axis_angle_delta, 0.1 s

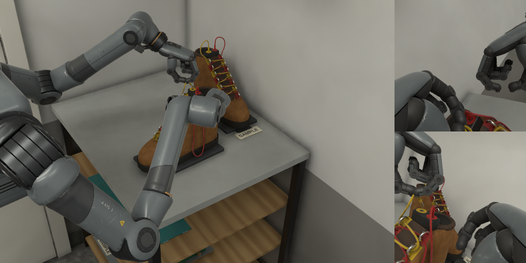R 638 -71 207, 20 49 -85, 89 28 37, 4, tips 17 32 107, 25 61 109, 6 44 75, -13 40 67. L 646 38 253, 7 -25 -97, -75 63 -22, 0, tips 17 -39 107, 24 -49 109, 6 -45 63, -14 -43 56. Base. Camera -100 -944 951, 51 64 -58, 78 -62 0

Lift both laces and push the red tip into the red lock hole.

right position: 0.0 0.0 0.0; thumb: 0.0 -0.1 0.0; index: 0.0 0.0 0.0; middle: 0.0 0.0 -0.1; ring: 0.0 0.0 0.0
left position: -0.3 0.0 -0.2; gripper: 0.0; thumb: 0.4 -1.8 -1.2; index: -0.1 1.7 -1.5; middle: 0.0 0.0 0.0; ring: 0.0 0.0 0.0
base: 0.0 0.0 0.0
